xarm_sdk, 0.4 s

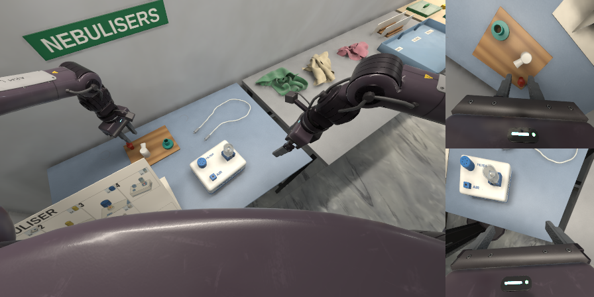R 414 -213 1041, 16 22 -96, 80 -60 0, 110. L 516 373 929, -2 -6 -100, -93 37 -1, 34. Base. Camera 121 0 1525, 48 -1 -88, -2 -100 0
right.set_servo_cartesian([413.7, -213.2, 1041.2, 180.0, -15.8, 52.9])
right.set_gripper_position(850)
left.set_servo_cartesian([515.7, 372.6, 928.5, -179.7, -3.6, -111.5])
left.set_gripper_position(264)
base.move(0.0, 0.0, 0.0)

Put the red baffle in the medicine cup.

right.set_servo_cartesian([413.8, -213.2, 1040.6, 180.0, -15.8, 52.9])
left.set_servo_cartesian([525.0, 422.1, 916.3, -179.8, -3.9, -101.4])
base.move(0.1, -0.1, 0.0)
